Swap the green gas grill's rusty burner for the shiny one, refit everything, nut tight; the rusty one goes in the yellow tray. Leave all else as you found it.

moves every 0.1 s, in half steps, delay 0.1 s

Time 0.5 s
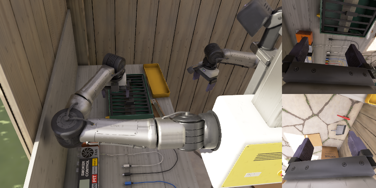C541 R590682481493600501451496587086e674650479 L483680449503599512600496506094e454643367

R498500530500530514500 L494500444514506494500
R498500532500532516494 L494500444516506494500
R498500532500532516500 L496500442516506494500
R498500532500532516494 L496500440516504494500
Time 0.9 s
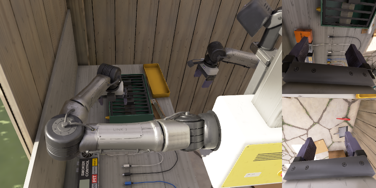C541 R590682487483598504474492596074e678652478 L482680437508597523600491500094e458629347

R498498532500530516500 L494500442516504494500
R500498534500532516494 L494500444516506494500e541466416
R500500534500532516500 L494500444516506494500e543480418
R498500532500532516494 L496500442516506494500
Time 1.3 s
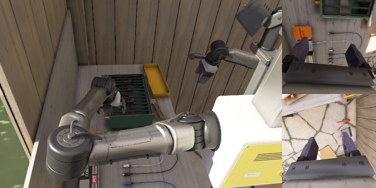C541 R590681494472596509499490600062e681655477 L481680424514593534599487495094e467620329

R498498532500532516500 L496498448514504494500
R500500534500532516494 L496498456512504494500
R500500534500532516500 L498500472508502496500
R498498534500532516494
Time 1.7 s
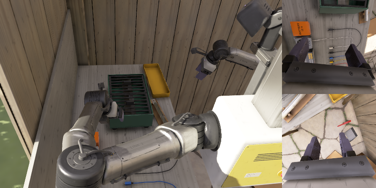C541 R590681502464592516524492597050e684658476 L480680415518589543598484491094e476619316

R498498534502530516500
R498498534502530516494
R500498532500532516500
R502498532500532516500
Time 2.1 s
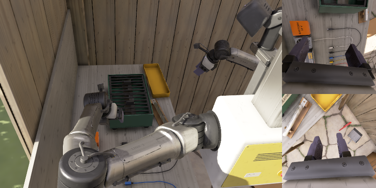C541 R589681509458587526547496588038e685661475 L481680415518589543598484492094e476619316

R500500528500524512500
R500500518500516508500
R500498508500510506500
R500500504500504502497
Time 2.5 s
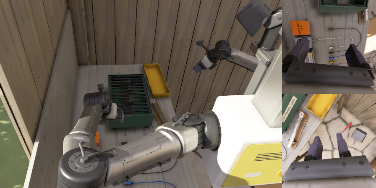C541 R589680513456584532559500581038e685662475 L480680415518589543598484492094e476619316

R500500500500500500497
R500500500500500500497
R500500500500500500497
hold
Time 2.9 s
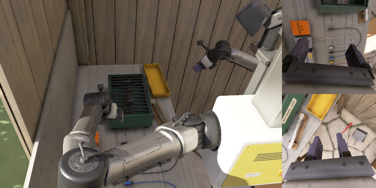C541 R589681513456584532559500581035e685662475 L480680415518589542598484492094e476619316

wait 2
B500500501
B503500507
B509500518
B516500531
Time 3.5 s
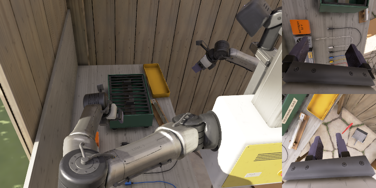C541 R586681514455584531557500582035e682662478 L479680413517589543599484494094e477619314

B522500543
L498498502 B527499553
B531497561
B534495568
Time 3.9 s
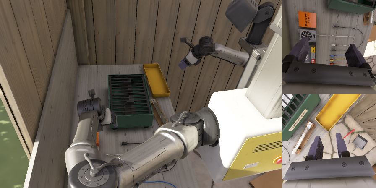C541 R562681520451584523544500590035e663662500 L473680404510589545598484509094e486619306

B537494573
B538492576
B538489577
B537487576
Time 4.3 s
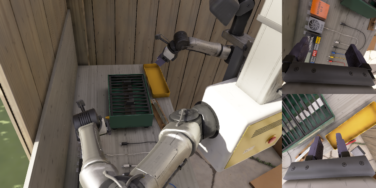C541 R529681524447584512522500598035e633662526 L468680390500589546594484531094e504619297

B534485572
B530485567
B526486560
B521486551
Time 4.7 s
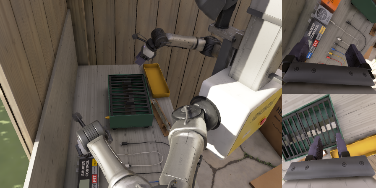C541 R503681521446584501502500600035e604662545 L471680378490589545585484550094e525619294

B516488540
B512492528
B506495516
hold
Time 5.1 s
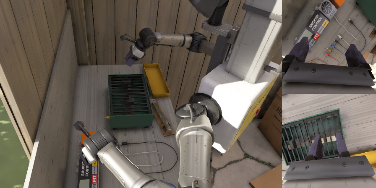C541 R493680518446584496493500600035e591662551 L474680373486589544580484557094e535619294

hold
hold
hold
hold
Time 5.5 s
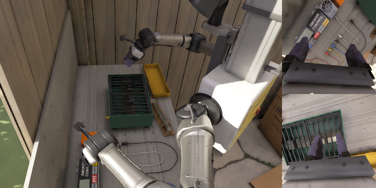C541 R493681518446584496493500600035e591662551 L474680372486589544580484557094e535619294

hold
hold
hold
R500516494500498498500
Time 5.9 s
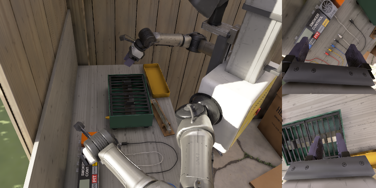C541 R493681518446584496493500600035e591662551 L474680372486589544580484557094e535619294

R500534488500498496500
R500558480500496494500
R498576474502494492500
R498580474502494492500
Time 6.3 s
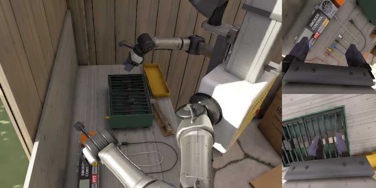C541 R493692514450586495489500599035e590668549 L474680372486589544580484557094e535619294

R500574478500496494500
R502558488500498496500
R502544492
R500534496
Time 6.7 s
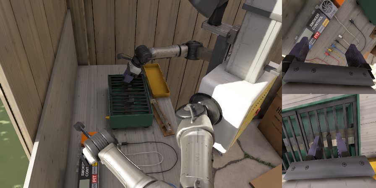C541 R493705511453588494487500599035e589674547 L474680372486589544580484557094e535619294

R500528498
R500516500
hold
hold
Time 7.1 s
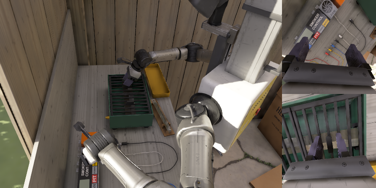C541 R493709511453588494487500599035e590676546 L474680372486589544580484557094e535619294

R500500502500500500465
hold
R500500500 L502500500
hold
L500500500
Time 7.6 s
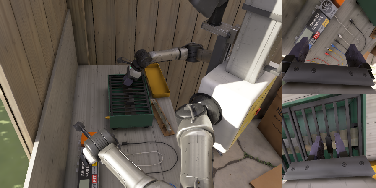C541 R493709511453588494487500599021e590676546 L474680372486589544580484557094e535619294

hold
hold
hold
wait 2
R500484500
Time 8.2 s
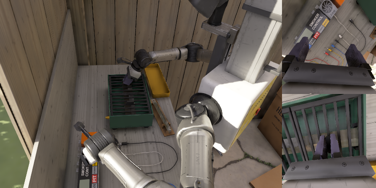C541 R493709511453588494487500599012e590676546 L474680372486589544580484557094e535619294

R500468502
R496444508500504500500
R494432522500508500500
R488448558500512502500
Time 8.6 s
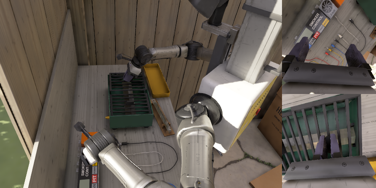C541 R493700512453588495490500600012e589671547 L474680372486589544580484557094e535619294

R483480594502514502500
R481496610500514500500
R481496614500516500500
R479494612500516500500
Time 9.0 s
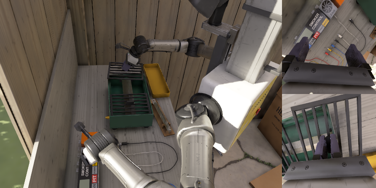C541 R489698534453588500501501600012e590668549 L475680372486589544580484557094e535619294

R479494610502514500500
R479494610502514502500
R479498612502516502500
R481510606500516500500
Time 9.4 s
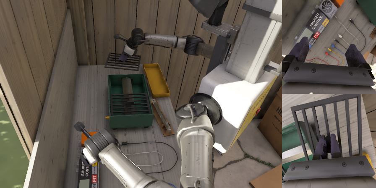C541 R484698558453588506512500599012e587665548 L475680372486589544580484557094e535619294

R483528594500514500500
R488562560
R496592524
R500606502
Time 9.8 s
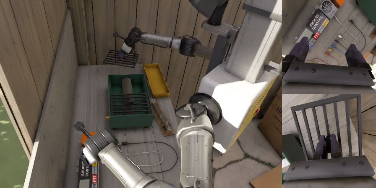C541 R481711572453588508518500598012e581668543 L474680372486589544580484557094e535619294

R500602500
R498576500
R498548500
R498520500
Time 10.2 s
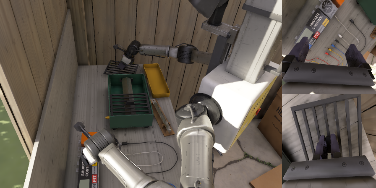C541 R481729572453588508518500598012e578676538 L474680372486589544580484557094e535619294

hold
hold
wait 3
R498496502
hold
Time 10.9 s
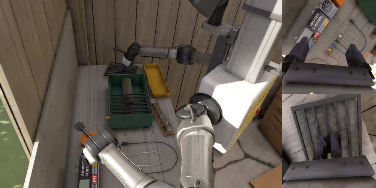C541 R481730572453588509518500598012e578676538 L475680372486589544580484557094e535619294

hold
hold
R498506502
R498518502
R500524500
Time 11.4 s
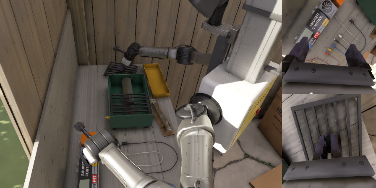C541 R481731572453588509518500598012e577677537 L475680372486589544580484557094e535619294

R500522500500500500524
R500512502
hold
hold
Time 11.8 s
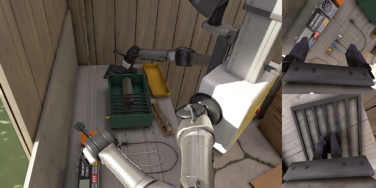C541 R481735572453588508518500598013e576678535 L475680372486589544580484557094e535619294

hold
hold
hold
hold
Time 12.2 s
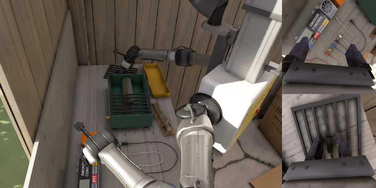C541 R481735572453588509518500598036e576678535 L474680372486589544580484557094e535619294

hold
R500500500
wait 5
R500500498
hold
hold
hold
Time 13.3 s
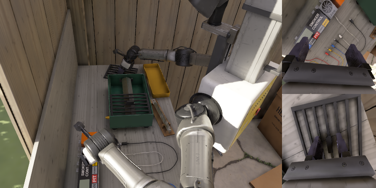C541 R481735572453588509518500598036e576678535 L474680372486589544580484557094e535619294

R500482500
R502462498
R502432494
R504408486
R504396476
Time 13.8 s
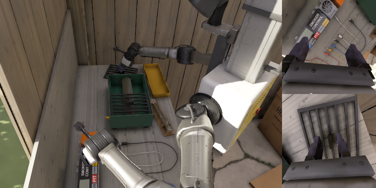C541 R481725571453588509518500598036e581673541 L474680372486589544580484557094e535619294

R506400464
R508414444500498500500
R511432422500494500500
R515458406500492500500
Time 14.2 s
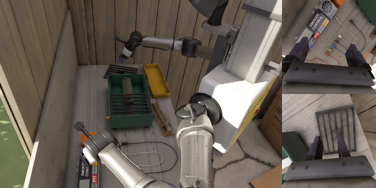C541 R483704561453588509517499598036e587667548 L474680372486589544580484557094e535619294

R517478396498490498500
R517488390498488498500
R515490390500488500500
R517492390500490500500
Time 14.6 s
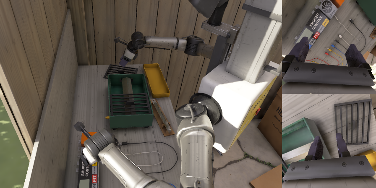C541 R487699538453588505510499600036e589667549 L474680372486589544580484557094e535619294

R517492390498490498500
R517492390498488498500
R515492390500488498500
R517490390500490500500
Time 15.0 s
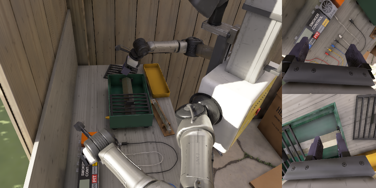C541 R491697515453588501502499600036e586668546 L474680372486589544580484557094e535619294

R517490390498490500500
R517490390498490498500
R515490392500490498500
R515490394500490500500
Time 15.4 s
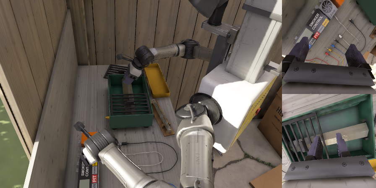C541 R495694491453588498495500600036e578669541 L474680372486589544580484557094e535619294

R515490400500490500500
R513492424500492498500
R508494450500494500500
R504498478
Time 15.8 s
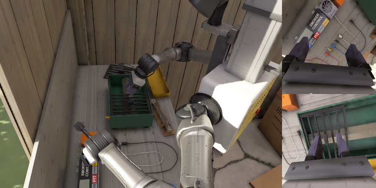C541 R498692472454589495488499599036e571669535 L474680372486589544580484557094e535619294

R502500494
hold
hold
R500514500
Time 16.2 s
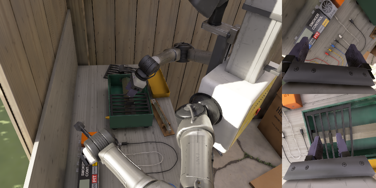C541 R498692470454588495487499599036e570670534 L474680372486589544580484557094e535619294

R500530500
R500546500
R500554500500500498500
R500550500
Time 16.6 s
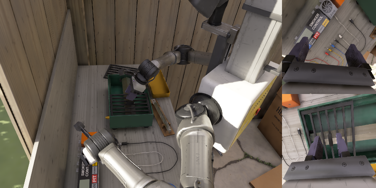C541 R498701470454589494487500599036e572675534 L474680372486589544580484557094e535619294

R500540500
R500532500
R500524500
R500514500
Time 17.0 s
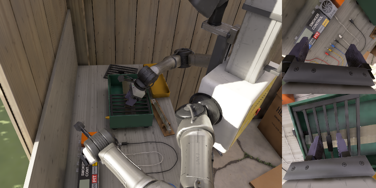C541 R498709470454589494487500599036e573679533 L474680372486589544580484557094e535619294

hold
R500500500
R500500500500500500464
hold
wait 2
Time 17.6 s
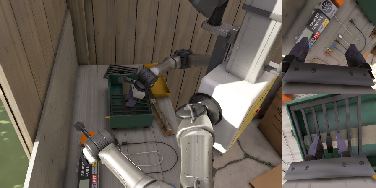C541 R498709470454589494487500599036e574679533 L474680372486589544580484557094e535619294

hold
hold
hold
hold
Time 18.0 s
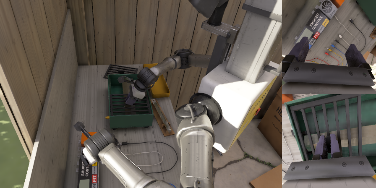C541 R498709470454589494487500599012e574679533 L474680372486589544580484557094e535619294

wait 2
R500486500
R500468500
R498444502500502502500
R496430512500504502500
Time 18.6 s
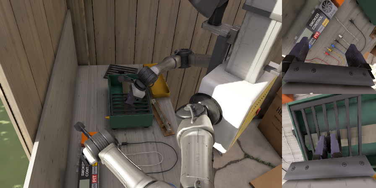C541 R499706470455589495488500599012e573676533 L475680372486589544580484557094e535619294

R490444548500508500500
R483470584500510500500
R481488606500510500500
R479494608500510500500
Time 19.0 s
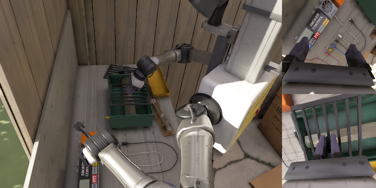C541 R496696482454589497493500600012e577671539 L474680372486589544580484557094e535619294

R479498608500510500500
R479496606500510502500
R479496608500510502500
R479496606500510500500
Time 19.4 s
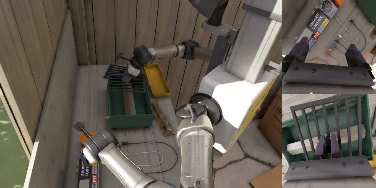C541 R491697506454589500500500600012e584669545 L474680372486589544580484557094e535619294

R479494606500510500500
R479494606502510500500
R479494606502510500500
R481496606500510500500
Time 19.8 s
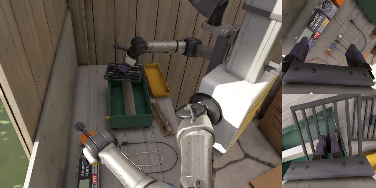C541 R486697529454589503507500600012e586667547 L475680372486589544580484557094e535619294

R479496606500510502500
R479498606500510502500
R479506602500510500500
R481522592502510500500
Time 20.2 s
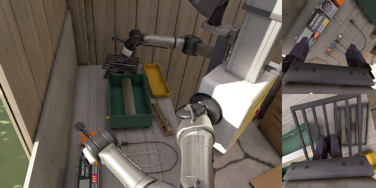C541 R482697552454589506515501599012e583664546 L475680372486589544580484557094e535619294

R488556558
R496588522
R500604502
R498598496
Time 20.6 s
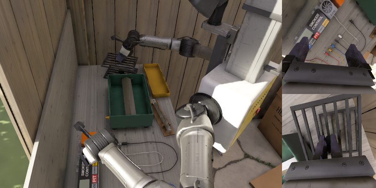C541 R480712563454589508518500598012e581671542 L475680372486589544580484557094e535619294

R498572496
R500544498
R500518500
hold
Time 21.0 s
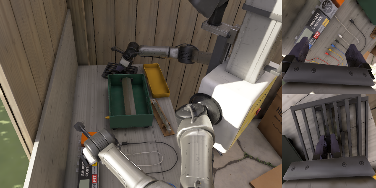C541 R480726563455589509518500598012e580676539 L475680372486589544580484557094e535619294

R498496500
hold
hold
hold
R500506500
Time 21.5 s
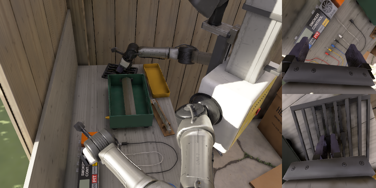C541 R480727562455589508518500598012e580676539 L475680372486589544580484557094e535619294

R498516500
R500522500
R500520502500502500500
R500516504
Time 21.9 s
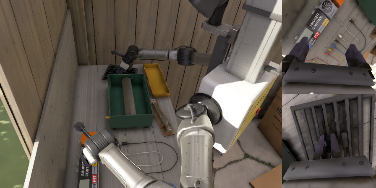C541 R480732562455589509519500598012e579678538 L475680372486589544580484557094e535619294

R498514502500500500524
R498508500
hold
hold
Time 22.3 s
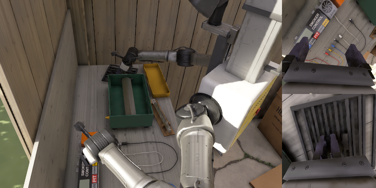C541 R479734563455589509519500598016e578679537 L474680372486589544580484557094e535619294

hold
hold
hold
hold
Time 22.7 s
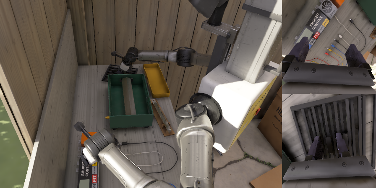C541 R479734563455589509519500598036e578679537 L474680372486589544580484557094e535619294

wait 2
R500482500
R500462498500498500503
R500446494500486500500
R502438488500474500505
R504434484500468500500
